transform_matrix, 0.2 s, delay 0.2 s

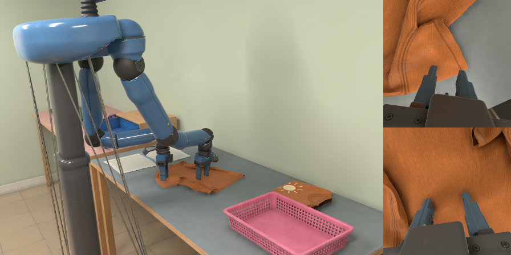R 522 18 16, -4 17 -98, 97 24 0, 49. L 329 66 45, -5 -5 -100, -70 -71 7, 34. Base. Camera -482 -1525 759, 51 82 -25, 84 -54 -6
right matrix: -0.234 0.971 -0.039 0.522 0.956 0.237 0.172 0.018 0.176 0.003 -0.984 0.016; gripper: 0.049
left matrix: 0.716 -0.696 -0.047 0.329 -0.698 -0.715 -0.050 0.066 0.002 0.069 -0.998 0.045; gripper: 0.034
base: 0.000 0.000 0.000

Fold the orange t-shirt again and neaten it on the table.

right matrix: -0.234 0.971 -0.041 0.521 0.956 0.237 0.174 0.018 0.179 0.002 -0.984 0.012
left matrix: 0.720 -0.694 -0.001 0.326 -0.694 -0.720 0.000 0.059 -0.001 0.001 -1.000 0.020
